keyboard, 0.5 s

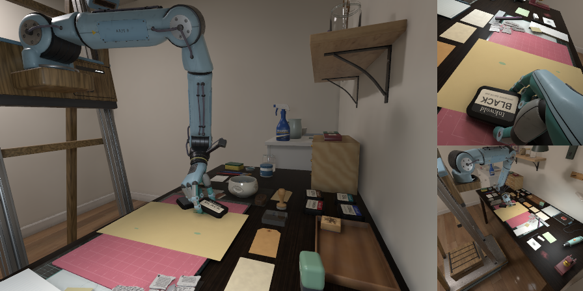R -47 275 672, 32 93 -19, -50 0 -86, 40, tips 15 8 124, 15 84 125, 6 44 70, -10 41 61, -21 40 56. Camera 307, 0 13 99, 100 3 0

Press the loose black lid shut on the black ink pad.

> a1 f3 i1 j2 x15
